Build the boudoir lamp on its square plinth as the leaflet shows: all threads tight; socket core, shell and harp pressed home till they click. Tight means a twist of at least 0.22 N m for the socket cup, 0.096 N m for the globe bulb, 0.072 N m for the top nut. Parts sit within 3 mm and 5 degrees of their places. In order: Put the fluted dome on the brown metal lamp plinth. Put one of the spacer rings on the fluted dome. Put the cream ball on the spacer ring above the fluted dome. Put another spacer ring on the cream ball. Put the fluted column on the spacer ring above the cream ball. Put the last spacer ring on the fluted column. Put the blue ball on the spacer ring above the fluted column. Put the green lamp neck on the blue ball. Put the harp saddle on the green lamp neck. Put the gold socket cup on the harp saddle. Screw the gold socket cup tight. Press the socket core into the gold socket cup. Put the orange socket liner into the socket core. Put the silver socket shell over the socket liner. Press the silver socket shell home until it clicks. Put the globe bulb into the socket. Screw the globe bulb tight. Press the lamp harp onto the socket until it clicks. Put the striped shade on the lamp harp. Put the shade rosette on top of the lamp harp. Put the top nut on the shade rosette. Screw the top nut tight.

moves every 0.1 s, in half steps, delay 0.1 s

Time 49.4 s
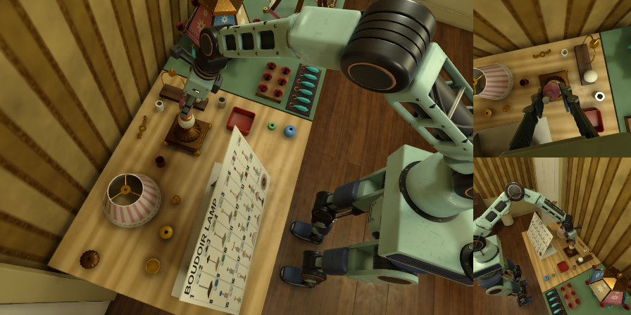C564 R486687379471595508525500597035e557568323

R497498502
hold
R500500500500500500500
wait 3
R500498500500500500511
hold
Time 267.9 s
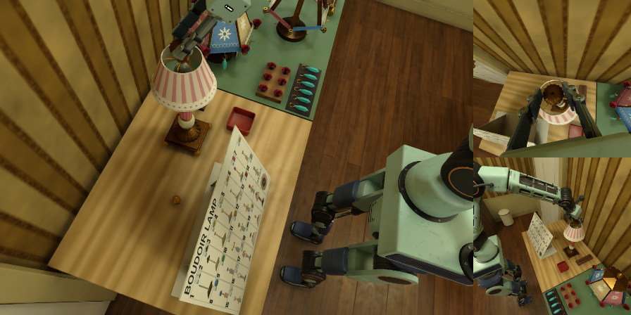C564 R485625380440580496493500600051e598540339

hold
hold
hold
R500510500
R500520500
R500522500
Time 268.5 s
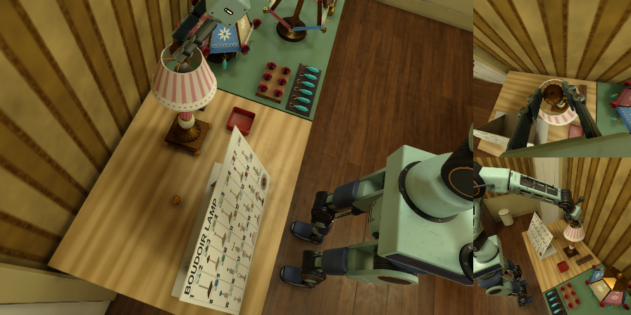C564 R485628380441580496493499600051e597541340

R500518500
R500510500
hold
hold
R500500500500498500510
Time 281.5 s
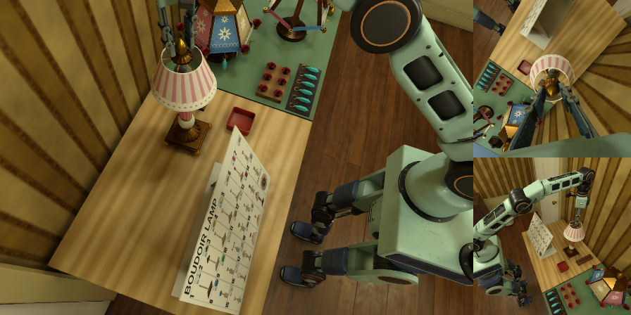C564 R484626379500600500423500436035e564572344

R498502501500480500500
R500500500
hold
hold
R502500499
R502500499500500500486
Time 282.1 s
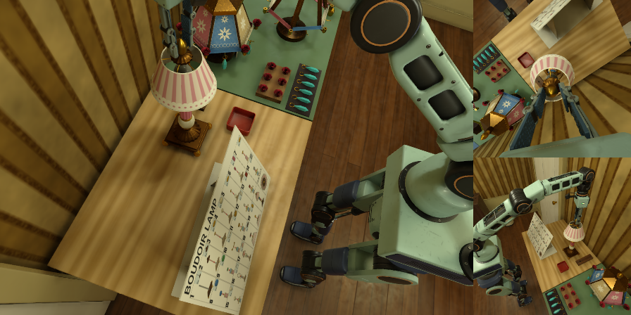C564 R484626379500600500435500424035e564572345

R502498499
hold
hold
R500500500
hold
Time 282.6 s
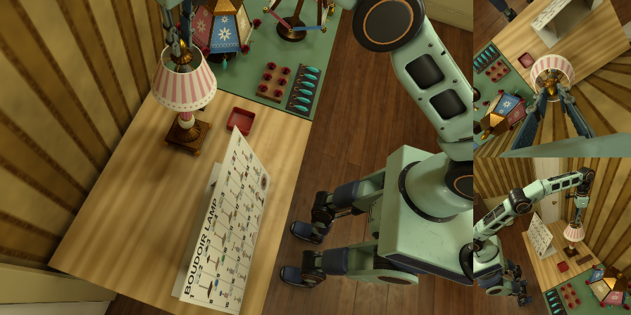C564 R485626379500600500435500424025e564571345

R500500500500506500500
R500500500500538500500
R500500500500574500500
R500500500500590500500
R500500500501590502500
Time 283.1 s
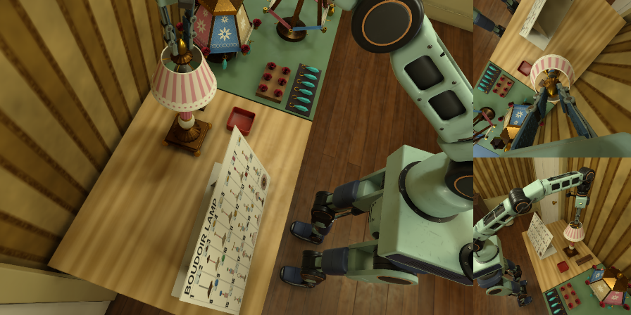C564 R485626379500600500408500460025e564571344

R500500500503592501500
R500500500502590499500
R500500500500592500500
R500500500500592500500
R500500500500590500500
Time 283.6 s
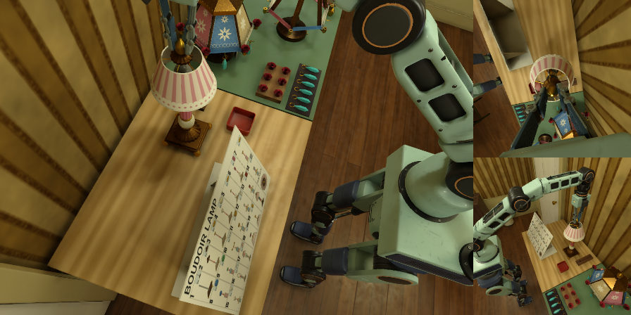C564 R485626379500600500407500537025e564570343

R500500500500590500500
R500500500500590500500
R500500500502590499500
R500500500502590499500
R500500500500592500500
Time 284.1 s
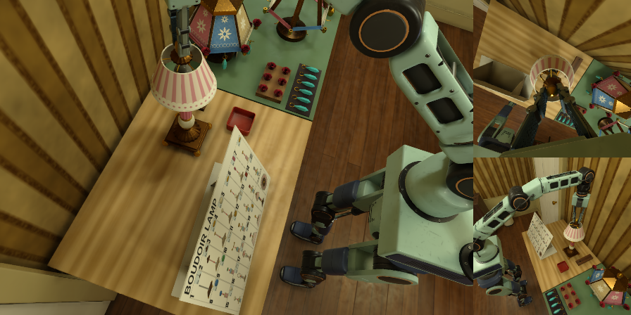C564 R485626379500600500468500595025e563570341

R500500500500590500500
R500500500502592499500
R500500500502592499500
R500500500502592499500
R500500500502592499500
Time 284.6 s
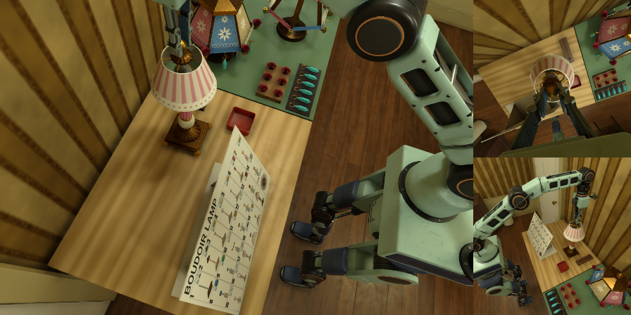C564 R485626379500600500552500585025e562570339

R500498500502590499500
R500498500502590499500
R500498500502592499500
R500498500502590499500
R502498499501590502500
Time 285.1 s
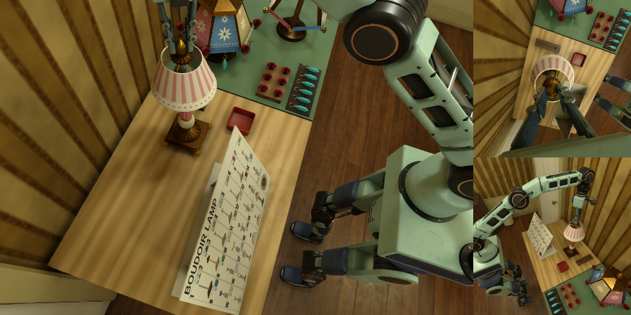C564 R485626379500600500600500507025e561570337

R502498499501592502500
R500498500500590500500
R500498500500590500500
R500498500502590499500
R500498500502592499500
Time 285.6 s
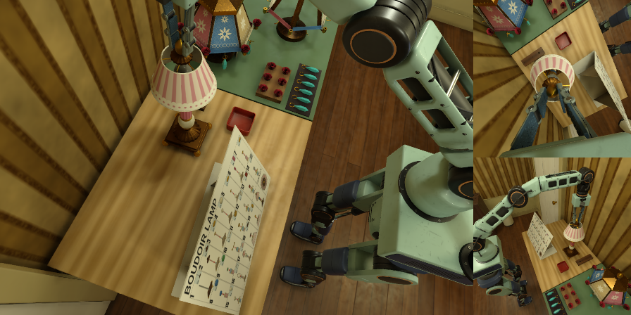C564 R485626379500600500569501428025e561570335

R500498500502592499500
R502498499501590502500
R500498500501590502500
R500498500502592499500
R500498500502574499500
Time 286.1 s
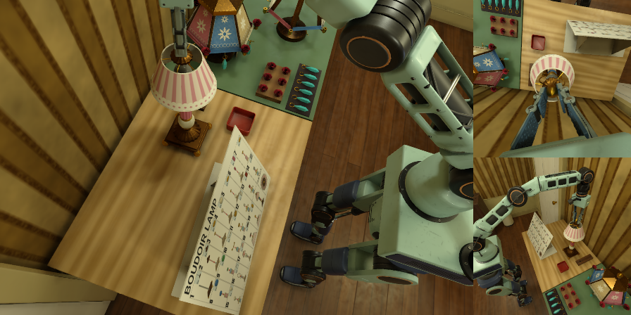C564 R485627379500600500490500400025e559570334

R500498500500538500500
hold
hold
R502498499500500500510
hold
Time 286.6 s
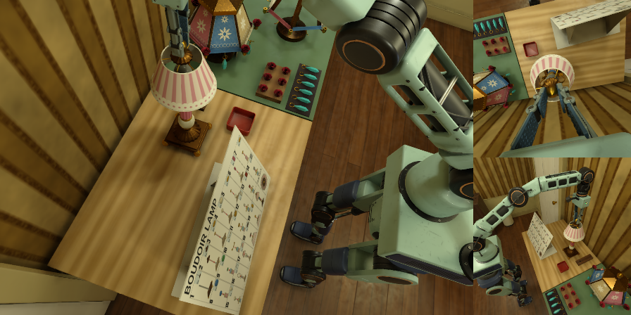C564 R485626379500600500474500404028e559571334

hold
hold
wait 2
R501500502500496500500
R501500502500458500500
R500500500500416500500
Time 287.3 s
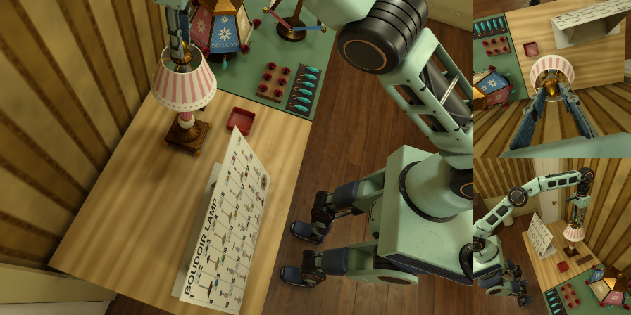C564 R485626379500600500475500403035e559571334

R500500500500396500500
R500500500500392500500
R500500500498390501500
R500500500498390501500
R501500502500390500500
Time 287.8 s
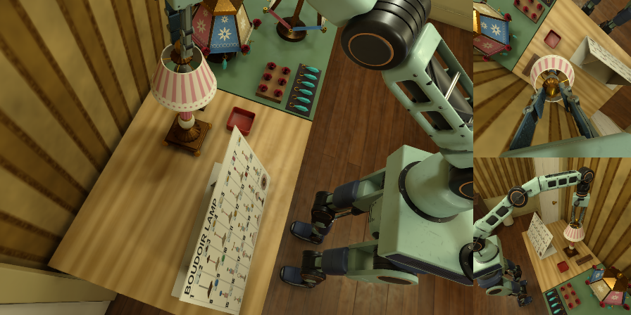C564 R485626379500600500571500429035e561569336

R500500500500392500500
R499500498498390501500
R500500500498388501500
R500500500500390500500
R499500498500390500500
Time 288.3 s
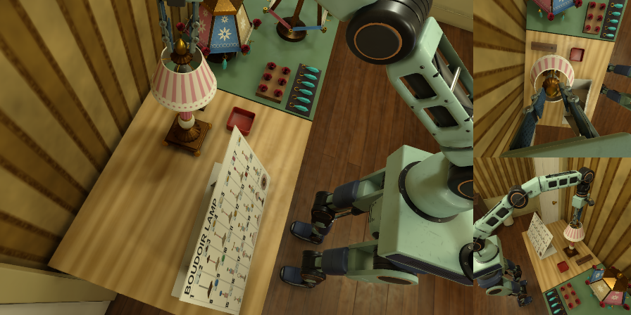C564 R485626379499600500596501526035e562569338

R500500500499392498500
R501500502499390498500
R500500500498392501500
R499500498498390501500
R500500500500392500500
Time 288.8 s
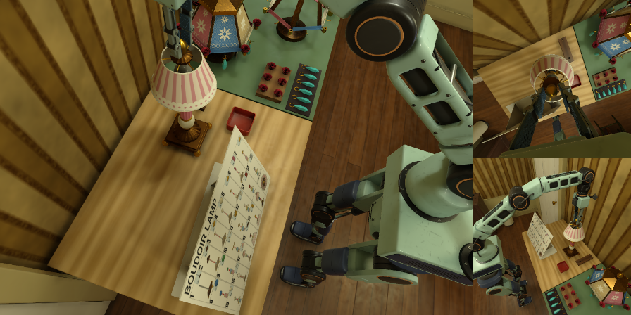C564 R485626379500600500536500593035e562570340

R500502500500392500500
R500500500500392500500
R500500500500392500500
R500500500497390499500
R500500500497392499500
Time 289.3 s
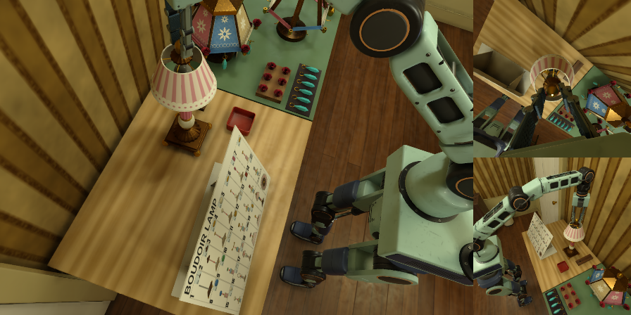C564 R485626379500600500430500571035e563571342

R500500500500392500500
R502500499500390500500
R500500500498390501500
R498500501498392501500
R500500500500390500500
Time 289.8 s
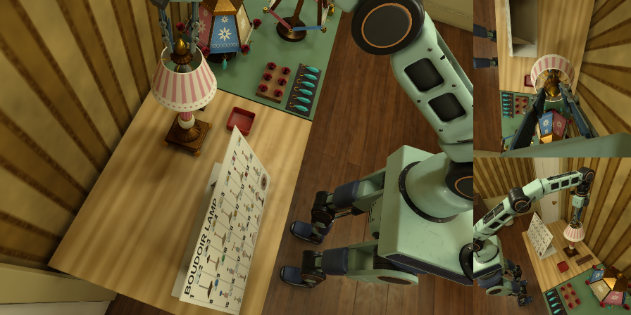C564 R485626379500600500403500476035e564571344

R502500499500394500500
R500500500500432500500
hold
R499500498500496500500
hold
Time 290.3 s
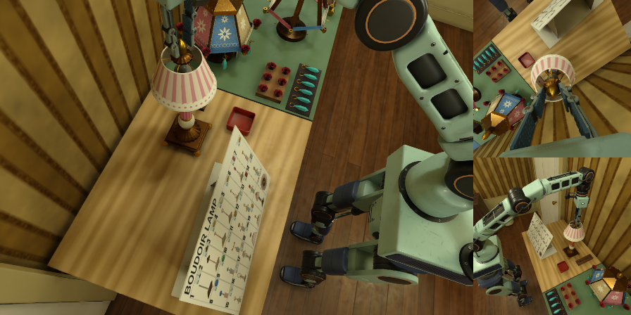C564 R485626379500600501435501424035e565571345

hold
R500500500500502500486
hold
hold
hold
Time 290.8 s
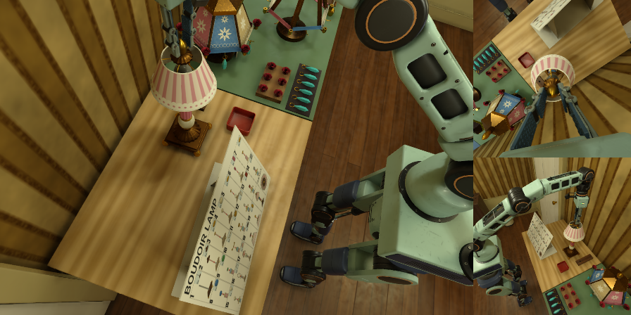C564 R485626379500600501435501424026e565570344

R500500500500504500500
R500500500500536500500
R500500500500572500500
R500500500500590500500
R501500502500592500500
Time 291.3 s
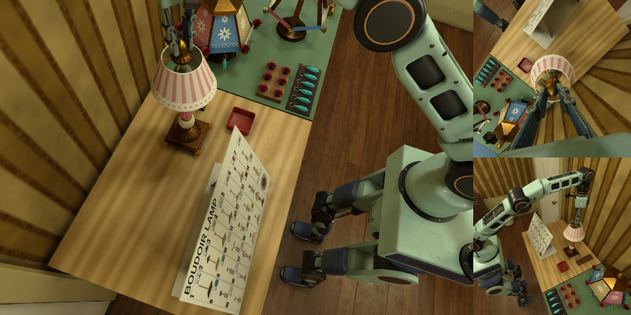C564 R485626379500600500417501445025e564571344

R501500502501594502500
R501500502502594499500
R501500502502592499500
R501500502502592499500
R500500500500592500500
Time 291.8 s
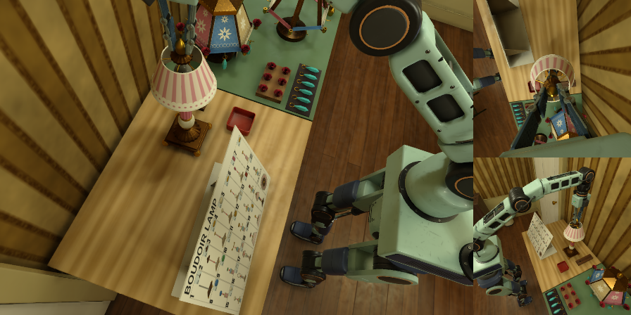C564 R485626379500600500408500539025e563570342

R500500500500594500500
R500500500500594500500
R500500500502592499500
R500500500502594499500
R501500502500594500500
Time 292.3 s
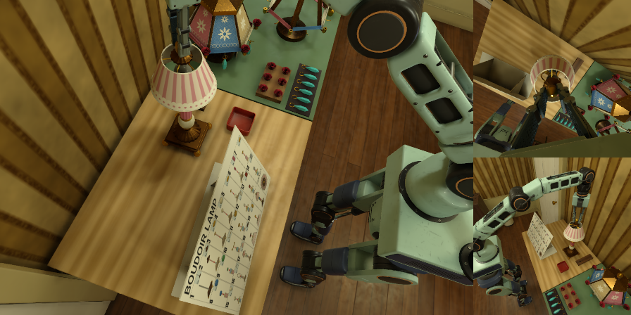C564 R485626379500600499464501593025e563571341

R503500501500594500500
R502500499502592499500
R500500500502594499500
R500500500500596500500
R500500500502592499500
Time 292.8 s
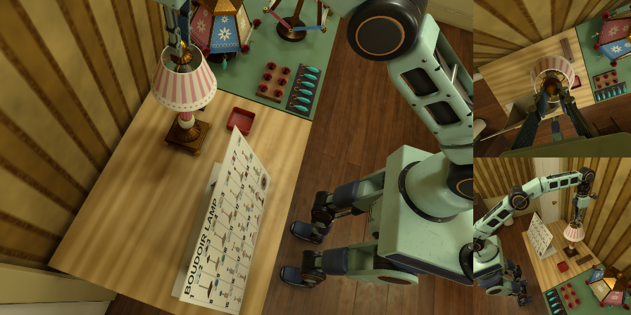C564 R485626379499600499550501586025e562570339

R499500498502594499500
R500500500502594499500
R500500500500594500500
R499498498500592500500
R499498498500594500500
